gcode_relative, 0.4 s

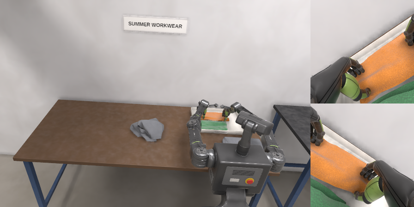R 734 -115 24, 6 8 -99, 100 -2 6, 46, tips 15 16 125, 21 78 125, 4 77 125, -12 76 121, -27 78 110. L 745 73 25, 5 -10 -99, -100 1 -5, 46, tips 15 -15 124, 21 -76 125, 4 -77 125, -13 -75 121, -28 -77 109. Base. Camera -948 496 1154, 85 0 -52, 3 -100 5

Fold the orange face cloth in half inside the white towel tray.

T1 G91 G1 X-3.8 Y-0.4 Z25.7 A0.1 B-0.4 C0.0 S45.7
T1 M100 (thumb) 0.1 -2.9 -0.6
T1 M100 (index) 0.0 -0.1 0.0
T1 M100 (middle) 0.0 1.3 0.7
T1 M100 (ring) 0.0 5.6 0.0
T1 M100 (little) -0.1 5.6 0.0
T2 G91 G1 X-4.6 Y0.7 Z25.7 A0.2 B-0.2 C0.0 S45.3
T2 M100 (thumb) -0.4 4.6 0.1
T2 M100 (index) 0.0 -5.1 0.3
T2 M100 (middle) 0.1 -1.6 0.1
T2 M100 (ring) 0.0 -7.7 0.0
T2 M100 (little) -0.1 -6.4 0.0
